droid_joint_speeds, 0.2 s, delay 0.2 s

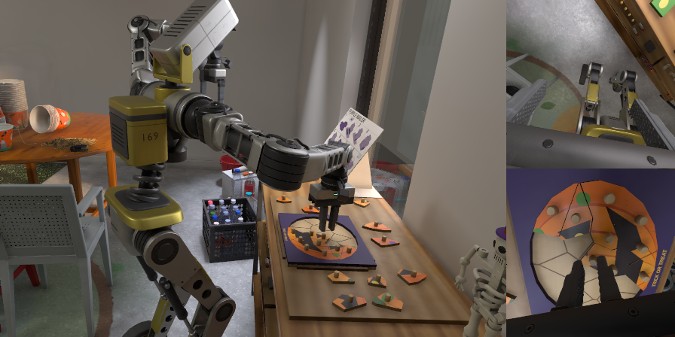R joints 98 101 -108 122 -97 82 132, 285 -430 71, 0 0 -100, -94 34 0, 18. L joints -15 136 47 126 -41 82 -123, 287 184 310, 0 0 -100, 0 -100 0, 110. Torso joints 380. Base. Camera -435 -988 549, 59 73 -34, 79 -61 6

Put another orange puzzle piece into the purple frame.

[0.17, 0.19, -0.04, -0.72, 0.08, 0.07, -0.90, 0.84, 0.00, 0.00, 0.00, 0.00, 0.00, 0.00, 0.00, 0.00, -0.001, 0.000, 0.000, 0.00]
